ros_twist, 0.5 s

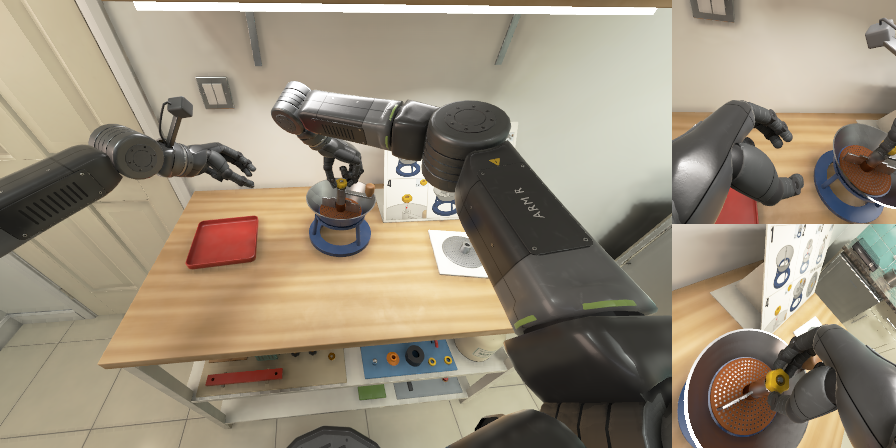R 593 -229 195, 0 -1 -100, 0 -100 1, 23, tips 14 28 125, 24 66 125, 6 66 125, -10 40 66, -21 39 59. L 614 -9 243, -6 -70 -71, -100 9 0, 40, tips 15 -19 124, 24 -74 125, 7 -75 125, -10 -41 66, -21 -39 60. Base. Head -20 41. Camera 87 -27 550, 69 -26 -68, -34 -94 1

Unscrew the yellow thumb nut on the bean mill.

right_twist: {linear: {x: 0.001, y: -0.001, z: 0.001}, angular: {x: 0.00, y: 0.00, z: 0.94}}
right_gripper: {position: 0.006}
right_thumb: {thumb_x: 0.003, thumb_y: 0.024, thumb_z: -0.007}
right_index: {index_x: -0.002, index_y: -0.007, index_z: -0.002}
right_middle: {middle_x: 0.000, middle_y: -0.004, middle_z: -0.002}
right_ring: {ring_x: 0.000, ring_y: 0.001, ring_z: -0.005}
right_little: {little_x: 0.002, little_y: 0.000, little_z: -0.005}
left_twist: {linear: {x: 0.000, y: 0.000, z: 0.000}, angular: {x: 0.00, y: 0.00, z: 0.00}}
left_gripper: {position: 0.041}
left_thumb: {thumb_x: 0.000, thumb_y: 0.000, thumb_z: 0.000}
left_index: {index_x: 0.000, index_y: 0.000, index_z: 0.000}
left_middle: {middle_x: 0.000, middle_y: 0.000, middle_z: 0.000}
left_ring: {ring_x: 0.000, ring_y: 0.000, ring_z: 0.000}
left_little: {little_x: 0.000, little_y: 0.000, little_z: 0.000}
cmd_vel: {linear: {x: 0.000, y: 0.000}, angular: {z: 0.000}}
head: {pan: 0.00, tilt: 0.00}
